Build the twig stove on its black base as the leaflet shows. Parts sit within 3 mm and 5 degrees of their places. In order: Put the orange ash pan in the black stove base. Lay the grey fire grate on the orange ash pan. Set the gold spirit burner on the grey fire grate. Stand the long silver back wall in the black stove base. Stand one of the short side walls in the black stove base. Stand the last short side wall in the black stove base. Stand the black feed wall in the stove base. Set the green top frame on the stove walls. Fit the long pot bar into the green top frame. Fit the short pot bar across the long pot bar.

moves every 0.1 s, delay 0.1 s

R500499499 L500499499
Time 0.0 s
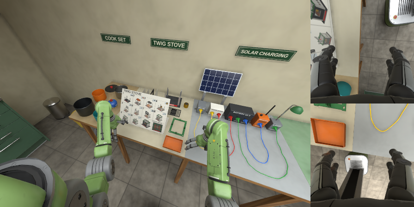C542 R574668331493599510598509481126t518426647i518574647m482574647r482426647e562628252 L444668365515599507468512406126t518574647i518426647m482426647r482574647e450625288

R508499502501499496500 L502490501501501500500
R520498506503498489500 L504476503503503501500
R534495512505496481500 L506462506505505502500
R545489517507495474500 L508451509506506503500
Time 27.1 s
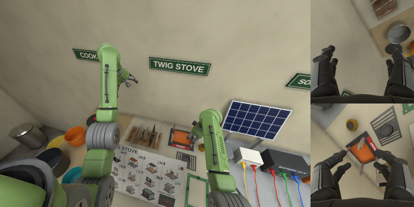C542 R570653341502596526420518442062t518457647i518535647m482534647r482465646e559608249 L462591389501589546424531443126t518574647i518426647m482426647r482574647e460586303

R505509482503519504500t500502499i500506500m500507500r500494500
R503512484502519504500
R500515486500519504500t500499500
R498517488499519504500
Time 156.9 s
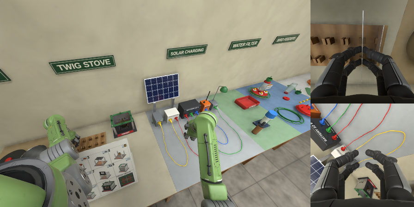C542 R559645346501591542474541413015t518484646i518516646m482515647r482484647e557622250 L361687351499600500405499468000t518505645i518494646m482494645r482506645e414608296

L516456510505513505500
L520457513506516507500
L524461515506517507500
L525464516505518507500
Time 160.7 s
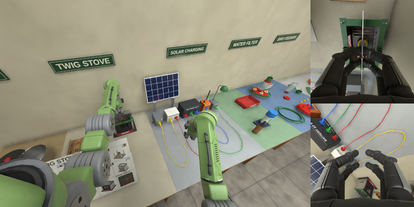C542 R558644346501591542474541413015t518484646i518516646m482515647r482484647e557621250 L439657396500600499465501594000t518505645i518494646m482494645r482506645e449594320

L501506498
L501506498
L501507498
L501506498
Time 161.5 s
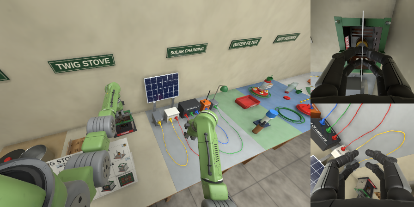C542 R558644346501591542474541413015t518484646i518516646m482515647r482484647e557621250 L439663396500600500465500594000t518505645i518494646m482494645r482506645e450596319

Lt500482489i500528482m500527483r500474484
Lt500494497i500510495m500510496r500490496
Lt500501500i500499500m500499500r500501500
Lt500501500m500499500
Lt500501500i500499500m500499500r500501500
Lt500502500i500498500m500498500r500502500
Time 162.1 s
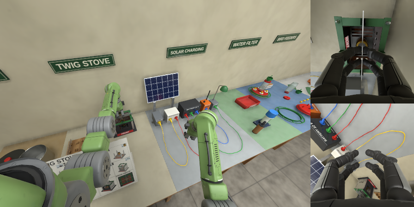C542 R558644346501591542474541413015t518484646i518516646m482515647r482484647e556621250 L439663396500600500465500594000t518508646i518492646m482492646r482508646e450596319

Lt500505500i500494500m500495500r500505500
Lt500507500i500493500m500493500r500507500
Lt500505500i500495500m500495500r500505500
hold
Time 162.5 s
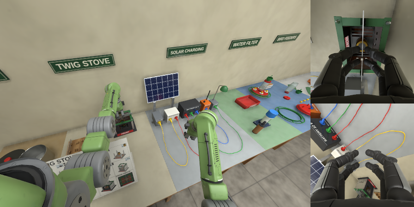C542 R558644346501591542474541413015t518484646i518516646m482515647r482484647e557621250 L439663396500600500465500594011t518513646i518487646m482487646r482513646e450596319

hold
hold
hold
hold
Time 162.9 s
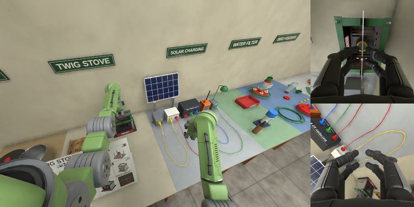C542 R558644346501591542474541413015t518484646i518516646m482515647r482484647e557621250 L439663396500600500465500594013t518515646i518485646m482486646r482514646e450596319

hold
Lt500500501
hold
L500492498t500501500i500499500m500499500r500501500
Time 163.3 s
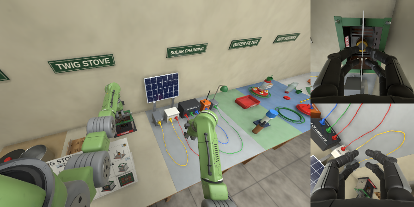C542 R558644346501591542474541413015t518484646i518516646m482515647r482484647e557621250 L439663396500600500465500594013t518515646i518485646m482486646r482514646e450596319

L499479497
L493468493503496500500
L484462484507490501500
L476463477509486501500
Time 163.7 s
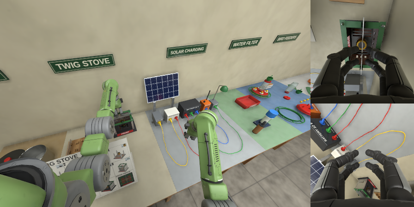C542 R558644346501591542474541412015t518484646i518516646m482515647r482484647e556620249 L437654395500600503461497592015t518516646i518484646m482485646r482515646e449595317

L473466474509484500500
L470471474509483500500
L469475475509483500500
L468479475509483500500
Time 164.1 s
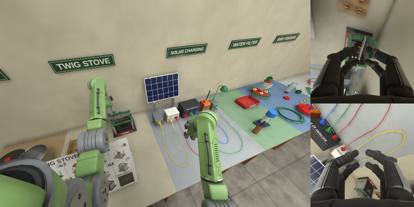C542 R558643346501591542474541413015t518484646i518516646m482515647r482484647e557621250 L425640386497598517441484580015t518516646i518484646m482485646r482515646e446600305

L467482475508483499500
L464487474507482499500
L462491474507482500500
L460497474506482500500
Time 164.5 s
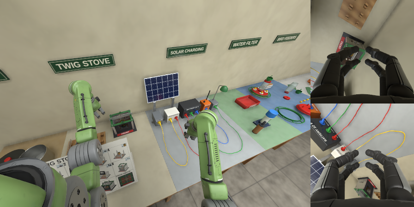C542 R558644346501591542474541413015t518484646i518516646m482515647r482484647e557621250 L410634376492596527423477560015t518516646i518484646m482485646r482515646e442603293

L457503474504481500500
L456510475502481499500
L455516476501481499500
L456521478500481499500
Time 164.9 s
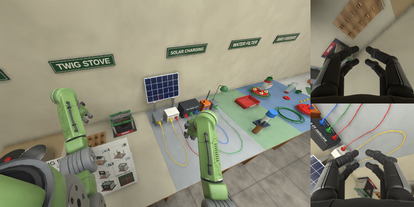C542 R558644346501591542474541413015t518484646i518516646m482515647r482484647e557621251 L389637365485594529409475533015t518516646i518484646m482485646r482515646e436607286

L457525479499481498500
L459528479497481496500
L462529481496482495500
L465529482496482494500
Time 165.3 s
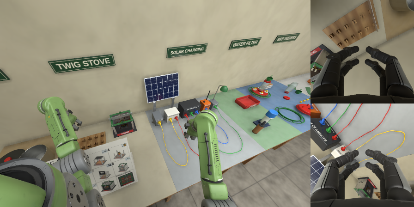C542 R558644346501591542474541413015t518484646i518516646m482515647r482484647e557621250 L372649357484596521402482508015t518516646i518484646m482485646r482515646e429608285

L469530484495483493500
L471531485495484493500
L472532486494484493500
L474535486493484492500
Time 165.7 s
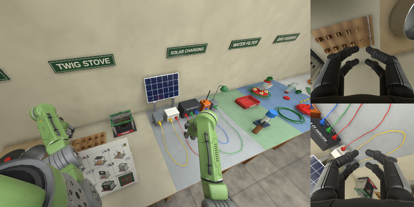C542 R558644346501591542474541413015t518484646i518516646m482515647r482484647e557621250 L359663351491599510401492485015t518516646i518484646m482485646r482515646e419605289

L476537488493485492500
L482536490495488494500
L489530493497492496500
L496520496498496498500
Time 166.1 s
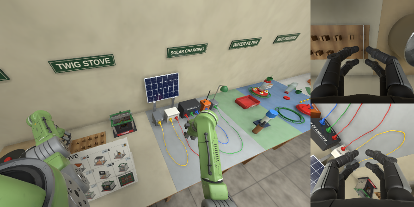C542 R559644346501591542474541413015t518484646i518516646m482515647r482484647e557621250 L351677347499600501405500469015t518516646i518484646m482485646r482515646e409600294

hold
L501500499
hold
hold
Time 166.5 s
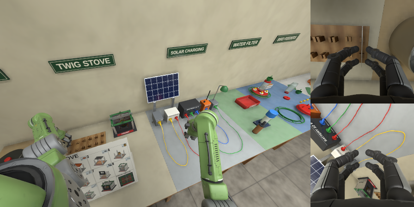C542 R559644346501591542474541413015t518484646i518516646m482515647r482484647e557621250 L350680347500600500406500467015t518516646i518484646m482485646r482515646e406599296

hold
hold
hold
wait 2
L502509499
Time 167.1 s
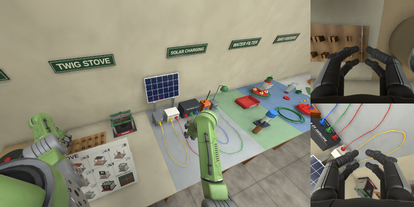C542 R559644346501591542474541413015t518484646i518516646m482515647r482484647e557621250 L350680347500600500406500467015t518516646i518484646m482485646r482515646e406599296

L503519499500501501500
L502524499
L501521500
L501512499
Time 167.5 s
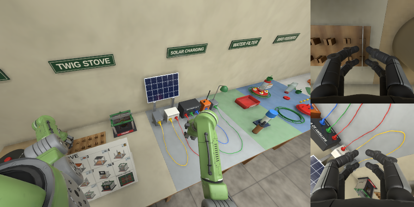C542 R558644346501591542474541413015t518484646i518516646m482515647r482484647e557621250 L351687347500600500405500468015t518516646i518484646m482485646r482515646e405600297

hold
L501498498
hold
Lt500498500i500502500m500502500r500498500
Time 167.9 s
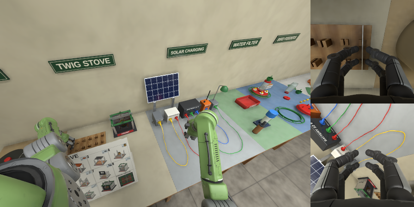C542 R559644346501591542474541413015t518484646i518516646m482515647r482484647e557621250 L351691347500600500405499468015t518516646i518484646m482485646r482515646e404600298

Lt500496500i500504500m500504500r500496500
hold
Lt500496500i500504500m500504500r500496500
Lt500496500i500504500m500504500r500496500
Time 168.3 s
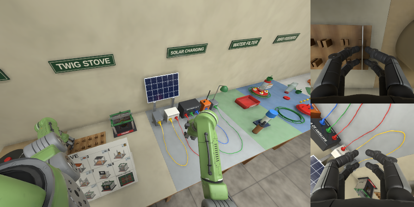C542 R559644346501591542474541413015t518484646i518516646m482515647r482484647e557621250 L351691347499600500405499468009t518512646i518487646m482487646r482512646e404600298

Lt500496500i500504500m500504500r500496500
Lt500496500i500504500m500504500r500496500
Lt500496500i500504500m500504500r500496500
Lt500496500i500505500m500505500r500496500
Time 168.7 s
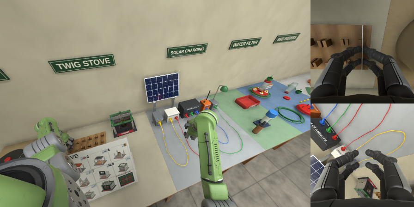C542 R559644346501591542474541413015t518484646i518516646m482515647r482484647e557621250 L351691347499600500405499468001t518508646i518491646m482491646r482508646e404600298

Lt500492496i500514494m500513494r500487494
Lt500482489i500527483m500527483r500473483
Lt500475483i500537473m500536473r500464473
Li500535475m500535475
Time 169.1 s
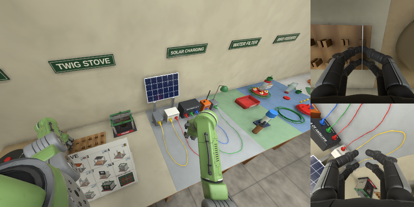C542 R559644346501591542474541413015t518484646i518516646m482515647r482484647e557621250 L351691347500600500405499468000t518506646i518494646m482494646r482506646e404600298

Lr500466475
Lm500534476r500466476
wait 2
L501489499e504504497
L502478499501499500500
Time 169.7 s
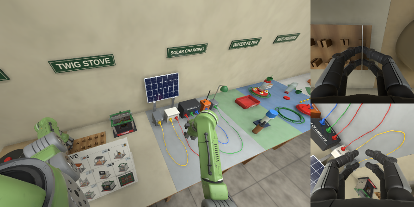C542 R559644346501591542474541413015t518484646i518516646m482515647r482484647e557621250 L351691347499600500405499468000t518505645i518494646m482494646r482506645e404600298

L508468501504499502500
L514464502506499504500
L523459507510498506500
L530456512513497507500e537523478
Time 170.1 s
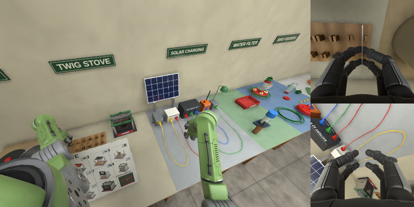C542 R559644346501591542474541413015t518484646i518516646m482515647r482484647e557621250 L353680348496600505406498467000t518505645i518494646m482494646r482506645e412607292

L537458515515497507500e538524479
Re500503503 L541461517515498507500e536518481
L543465520513499505500e532512487
L544467521511499504500e527508492
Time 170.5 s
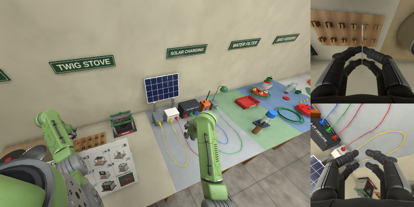C542 R558645346501591542474541413015t518484646i518516646m482515647r482484647e557622250 L366663355485596524408495462000t518505645i518494646m482494646r482506645e427617283

L545469523509500503500e524504497
Re500500500 L546473524507501502500e521499500
L547475525504501500500
L548478525502501499500
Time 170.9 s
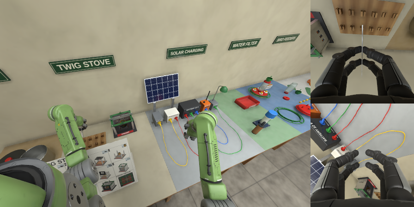C542 R558645346501591542474541413015t518484646i518516646m482515647r482484647e557623251 L387650366480591537408496461000t518505645i518494646m482494646r482506645e439618281

L549481526500502498500
L550484527498502497500
L550488528494502496500
L549493529492502495500
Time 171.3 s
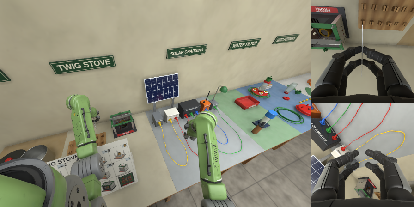C542 R558645346501591542474541413015t518484646i518516646m482515647r482484647e557623251 L405644375483591537407498463000t518505645i518494646m482494646r482506645e443615286

L549500530488501493500
L548506531486501492500
L544513529484501492500
L539520526484500492500
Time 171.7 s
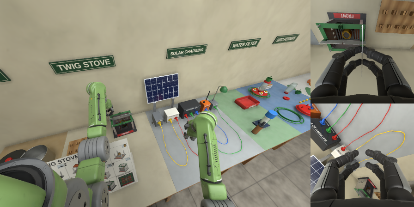C542 R558645346501591542474541413015t518484646i518516646m482515647r482484647e557623250 L428644389493598518406500465000t518505645i518494646m482494646r482506645e448600307

Re500499501 L529523519487500493500e504477541
L518523511492500495500
L508516504496500497500
L502506500
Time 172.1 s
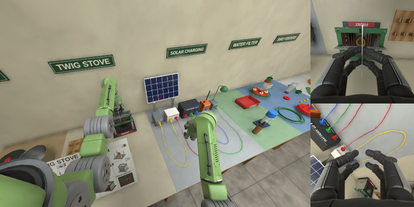C542 R558644346501591542474541412015t518484646i518516646m482515647r482484647e556621249 L439654395501600500406501465000t518505645i518494646m482494646r482506645e449591318

L500500498501500500500
hold
hold
hold
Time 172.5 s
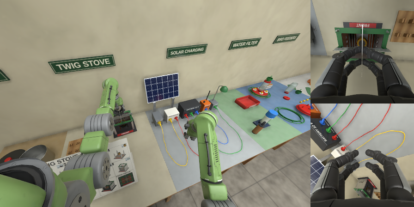C542 R558644346501591542474541413015t518484646i518516646m482515647r482484647e557622250 L439654396501600500406501465000t518505645i518494646m482494646r482506645e449592319

hold
hold
Lt501477485i500535474m500534475
hold
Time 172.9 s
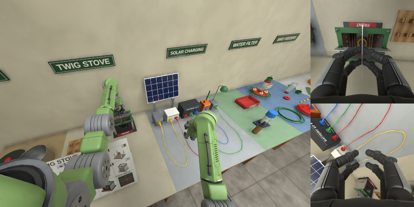C542 R558644346501591542474541413015t518484646i518516646m482515647r482484647e557622250 L439655396501600501406501465000t518505645i518494646m482494646r482506645e449592319

hold
L501499498
L501501498500501500500
L501503499
L500505499500501501500
L500505498
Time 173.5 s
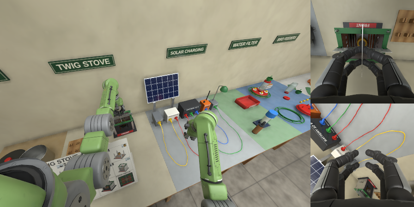C542 R558644346501591542474541413015t518484646i518516646m482515647r482484647e557622250 L439656396501600500406501466000t519505645i518494646m482494645r482506645e449592319

L501504498
L501504498
L501504498
L501504498
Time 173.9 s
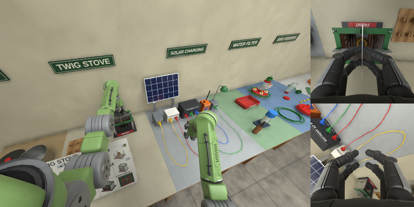C542 R558644346501591542474541413015t518484646i518516646m482515647r482484647e557622250 L439658396500600500406501466000t519505645i518494646m482494645r482506645e449593319

L501503498
L501502499
L500502498
L500502498
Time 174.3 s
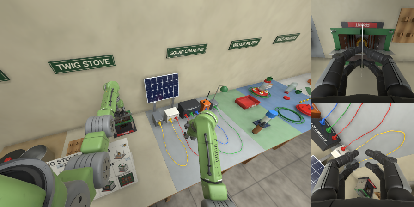C542 R558644346501591542474541413015t518484646i518516646m482515647r482484647e557622250 L439660396501600500406501466000t519505645i518494646m482494645r482506645e449594319

L501504498
L501504498
L501503498
L500503498
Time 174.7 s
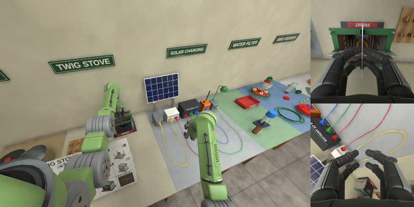C542 R558644346501591542474541413015t518484646i518516646m482515647r482484647e556622250 L439662396500600500406501466000t519505645i518494646m482494645r482506645e449595319

L501503498
L501502498
L501501498
hold
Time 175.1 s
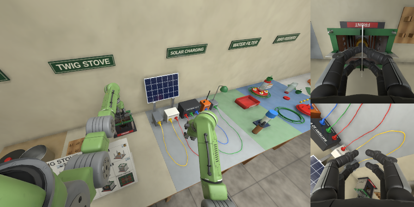C542 R558644346501591542474541413015t518484646i518516646m482515647r482484647e557622250 L439663396500600500406501466000t519505645i518494646m482494645r482506645e449595319

hold
Lt500483491i500526484m500525484r500475485
Lt500495498i500508497m500508497r500492497
Lt500501500i500499500m500499500r500501500
Lt500501500i500499500m500499500r500501500
Lt500502499i500499499m500499499r500501499
Lt500502499i500498499m500498499r500502499
Lt500506500i500494500m500494500r500505500
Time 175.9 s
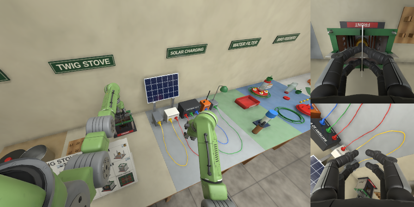C542 R558644346501591542474541413015t518484646i518516646m482515647r482484647e557622250 L439663396500600500406501466001t518508645i518492646m482492646r482508646e449596319

Lt500506501i500493501m500493501r500507501
Li500495501r500505501
hold
hold
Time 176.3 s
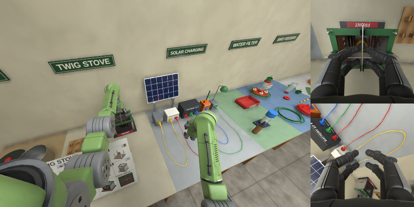C542 R558644346501591542474541413015t518484646i518516646m482515647r482484647e557622250 L439664396500600500406501466012t518514646i518486646m482486646r482514646e449596319

hold
L500487498t500504500i500496500m500496500r500504500
L500476498501500500500t500510500i500490500m500491500r500510500
L502466493505500500500t500515500i500485500m500486500r500515500
L503463485509500501500t500515500i500485500m500485500r500516500
